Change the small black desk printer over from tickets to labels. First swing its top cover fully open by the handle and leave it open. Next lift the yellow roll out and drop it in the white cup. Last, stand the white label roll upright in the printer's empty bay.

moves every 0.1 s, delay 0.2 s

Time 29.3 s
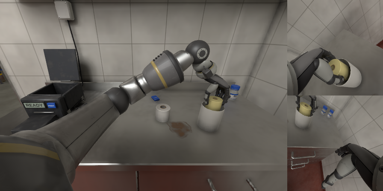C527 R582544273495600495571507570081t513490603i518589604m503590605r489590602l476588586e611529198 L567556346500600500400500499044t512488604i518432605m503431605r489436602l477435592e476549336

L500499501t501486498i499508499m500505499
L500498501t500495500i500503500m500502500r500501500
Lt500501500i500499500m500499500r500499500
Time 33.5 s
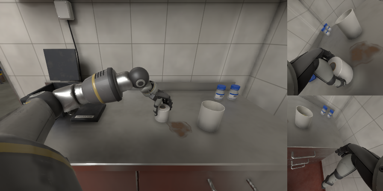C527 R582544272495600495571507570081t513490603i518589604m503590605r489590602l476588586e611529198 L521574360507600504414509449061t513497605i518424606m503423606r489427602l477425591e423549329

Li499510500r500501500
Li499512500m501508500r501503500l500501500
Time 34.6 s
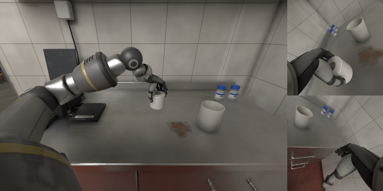C527 R582544272495600495571507570081t513490603i518589604m503590605r489590602l476588586e611529198 L513556362507600505419509442057t513494605i518424605m503423605r489428603l477426592e421545329

L446491512500484500500
L445491512500483500500
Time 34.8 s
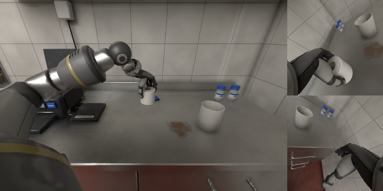C527 R582544272495600495571507570081t513490603i518589604m503590605r489590602l476588586e611529198 L502553365507600506426509433057t513494605i518424605m503423605r489428603l477426592e413540325

L445491512500483501500e471472467
L446492512500483501500e475479468
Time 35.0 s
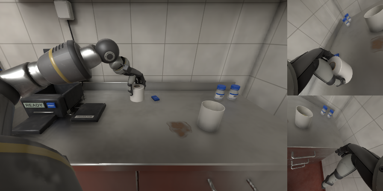C527 R582544272495600495571507570081t513490603i518589604m503590605r489590602l476588586e611529198 L490552367506600507435509425057t513494605i518424605m503423605r489428603l477426592e404533318

L446492513500483500500e479482469
L446492513500483500500e482483470
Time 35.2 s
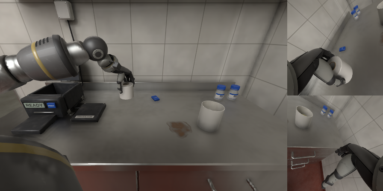C527 R582544273495600495571507570081t513490603i518589604m503590605r489590602l476588586e611529198 L478550370505600507445509417057t513494605i518424605m503423605r489428602l477426592e398527311

L446491513500483500500e486485473
L445491512500483500500e488488476
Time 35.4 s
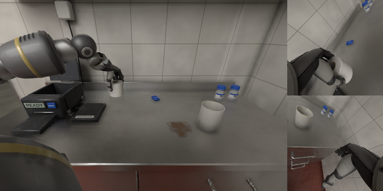C527 R582544273495600495571507570081t513490603i518589604m503590605r489590602l476588586e611529198 L467548373504600508456509410057t513494605i518424605m503423605r489428602l477426592e393523304

L446491512500484500500e490491479
L446492512500484501500
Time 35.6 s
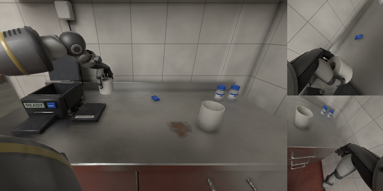C527 R582544273495600495571507570081t513490603i518589604m503590605r489590602l476588586e611529198 L455546376503600508468509406057t513494605i518424605m503423605r489428602l477426592e390519298

L446494512500484501500
L446495513500485500500
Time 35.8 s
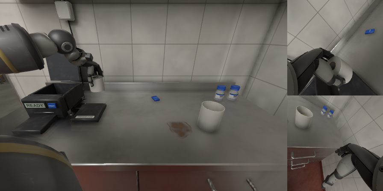C527 R582544273495600495571507570081t513490603i518589604m503590605r489590602l476588586e611529198 L443545379502600508480509403057t513494605i518424605m503423605r489428602l477426592e388518293

L446495513500486500500
L445496513500486501500
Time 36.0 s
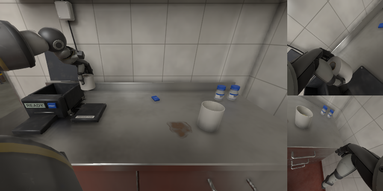C527 R582544273495600495571507570081t513490603i518589604m503590605r489590602l476588586e611529198 L432544381501600508491508401057t513494605i518424605m503423605r489428603l477426592e386516290

L445498512500486501500
L446500512501487500500
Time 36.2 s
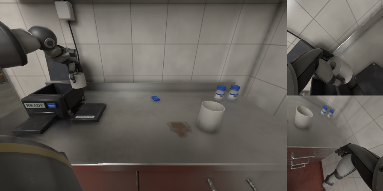C527 R582544273495600495571507570081t513490603i518589604m503590605r489590602l476588586e611529198 L420543384500600508502508400057t513494605i518424605m503423605r489428602l477426592e386515288

L447501512500488500500
L454501511500490501500e501505505
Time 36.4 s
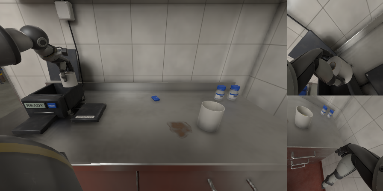C527 R582544273495600495571507570081t513490603i518589604m503590605r489590602l476588586e611529198 L408543387499600508512508401057t513494605i518424605m503423605r489428602l477426592e386514287

L465501508500492501500
L481501505
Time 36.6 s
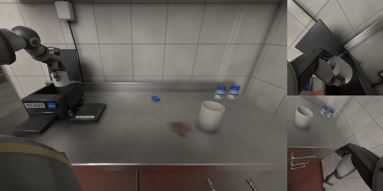C527 R582544273495600495571507570081t513490603i518589604m503590605r489590602l476588586e611529198 L397543390499600508520508402057t513494605i518424605m503423605r489428602l477426592e386514287

L493499501500498500500
hold
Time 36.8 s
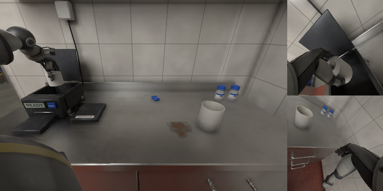C527 R582544273495600495571507570081t513490603i518589604m503590605r489590602l476588586e611529198 L390543391498600508525508404057t513494605i518424605m503423605r489428602l477426592e386515288

hold
L501516500
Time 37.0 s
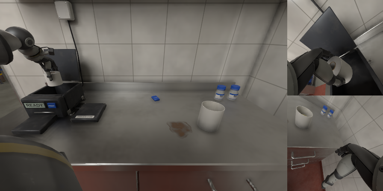C527 R582544273495600495571507570081t513490603i518589604m503590605r489590602l476588586e611529198 L389543391498600508526508404057t513494605i518424605m503423605r489428602l477426592e386516288

L501533500
L501543500
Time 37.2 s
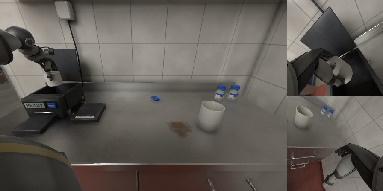C527 R582544273495600495571507570081t513490603i518589604m503590605r489590602l476588586e611529198 L389544391498600508526508404057t513494605i518424605m503423605r489428602l477426592e386515288

L500544500
L500538500
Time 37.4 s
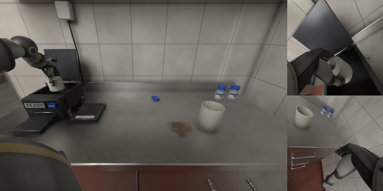C527 R582544273495600495571507570081t513490603i518589604m503590605r489590602l476588586e611529198 L389553391498600508526508404057t513494605i518424605m503423605r489428603l477426592e385517287

L501529500
L500522500
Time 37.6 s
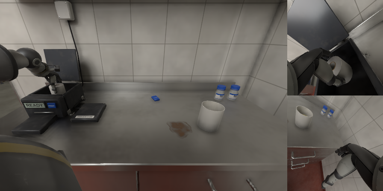C527 R582544273495600495571507570081t513490603i518589604m503590605r489590602l476588586e611529198 L389562391498600508526508404057t513494605i518424605m503423605r489428602l477426592e385518287

L500517500
L500509500
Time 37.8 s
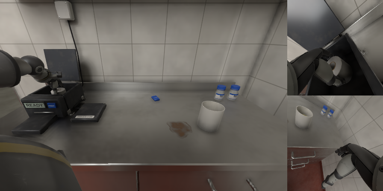C527 R582544273495600495571507570081t513490603i518589604m503590605r489590602l476588586e611529198 L390568391498600508526508404057t513494605i518424605m503423605r489428603l477426592e385519287

hold
hold
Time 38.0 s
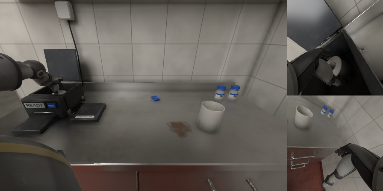C527 R582544273495600495571507570081t513490603i518589604m503590605r489590602l476588586e611529198 L390571391498600508526508404057t513494605i518424605m503423605r489428602l477426592e385519288

L500500499t500486499i500507500m500504500
L501500498t500495500i500502500m500501500r500501500
L501500497t500501500i500499500m500499500r500499500
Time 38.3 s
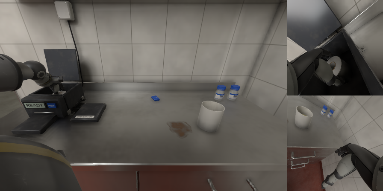C527 R582544273495600495571507570081t513490603i518589604m503590605r489590602l476588586e611529198 L390571391498600508526508404057t513494605i518424605m503423605r489428602l477426592e385519288

Ll500499500
Lt500501500i500499500m500499500r500499500l500498500
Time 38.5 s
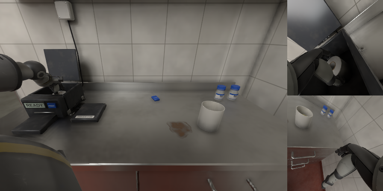C527 R582544273495600495571507570081t513490603i518589604m503590605r489590602l476588586e611529198 L390571391498600508526508404059t513494604i518424605m503422605r489428603l477426592e385519288

L500498500i500499500m500499500r500498500
L500485500t500503500i500497500m500497500r500496500l500497499
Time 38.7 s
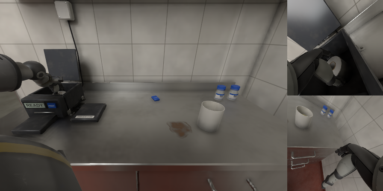C527 R582544273495600495571507570081t513490603i518589604m503590605r489590602l476588586e611529198 L390571391498600508526508404061t513496604i518423605m503422605r489427602l477426592e385519287

L499470501t500508500i500494500m500494500r500491500l500493497
L499458501t500510500m500492500r500490500l500493497e500497499
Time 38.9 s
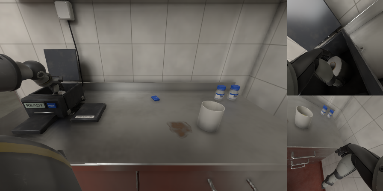C527 R582544273495600495571507570081t513490603i518589604m503590605r489590602l476588586e611529198 L390570390498600508526508404062t513496604i518422605m503421605r489426603l477424591e385519287

L500452500t500507500i500496500m500495500l500494497
L500450494m500499500l499496498
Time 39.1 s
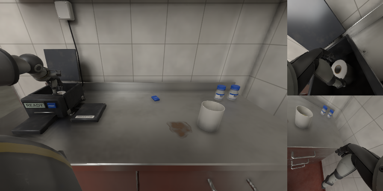C527 R582544273495600495571507570081t513490603i518589604m503590605r489590602l476588586e611529198 L390563391498600508526508404071t513501605i518418605m503417605r489420603l477421590e385518287

L500452485m500502500
L500456472
